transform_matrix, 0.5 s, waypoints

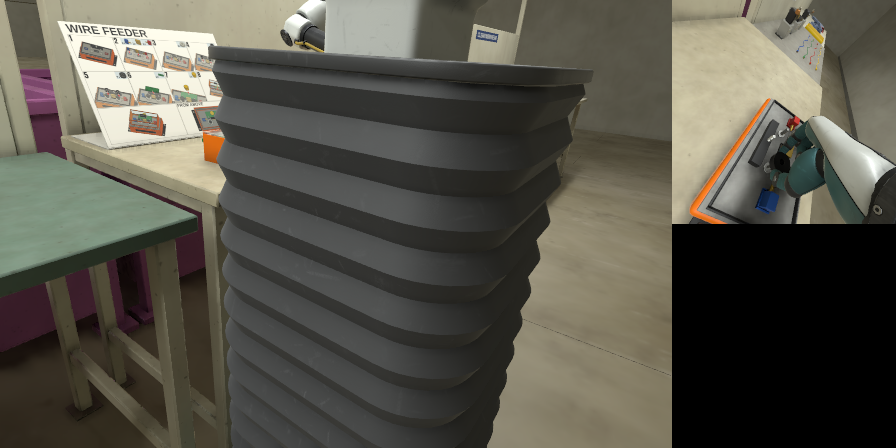R 490 -552 971, 0 0 -100, 0 -100 0, 16, tips 15 24 124, 15 65 126, 7 45 63, -10 43 56, -22 42 51. Base. Camera -278 434 1089, 55 -74 -38, -79 -61 6
matrix: 1.000 0.005 -0.003 0.490 0.005 -1.000 0.000 -0.552 -0.003 0.000 -1.000 0.971; gripper: 0.016; thumb: 0.015 0.024 0.124; index: 0.015 0.065 0.126; middle: 0.007 0.045 0.063; ring: -0.010 0.043 0.056; little: -0.022 0.042 0.051
base: 0.000 0.000 0.000

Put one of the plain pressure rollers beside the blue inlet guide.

matrix: 1.000 0.004 -0.003 0.491 0.004 -1.000 -0.001 -0.550 -0.003 0.001 -1.000 0.965; gripper: 0.001; thumb: 0.016 0.042 0.119; index: 0.018 0.047 0.120; ring: -0.010 0.042 0.056; little: -0.021 0.042 0.051
